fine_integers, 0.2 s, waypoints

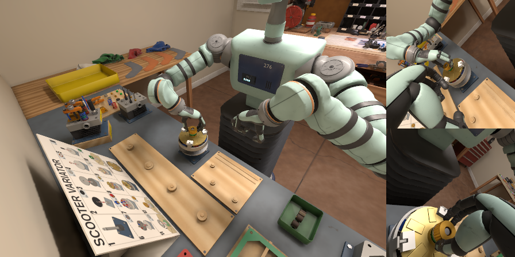R 413 -80 130, -1 0 -100, -71 70 0, 30, tips 9 16 105, 20 58 104, 5 60 105. L 404 134 220, 0 0 -100, 0 100 0, 28, tips 13 -11 91, 13 -68 92, 5 -37 62. Base. Camera 770 292 580, -52 -54 -66, -70 71 -4
41274,-7970,13021,12072,-28915,13,3044,899,1592,10461,2015,5792,10449,451,5999,10466,40445,13446,21993,61,-31410,26,2826,1290,-1121,9059,1290,-6758,9160,520,-3654,6187,0,0,0

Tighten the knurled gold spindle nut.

41467,-7991,12984,14778,-27737,44,3150,869,1648,10361,2015,6041,10451,451,6249,10466,40453,13452,21996,59,-31407,36,2819,1284,-1116,9056,1254,-6769,9158,522,-3642,6169,1,3,1
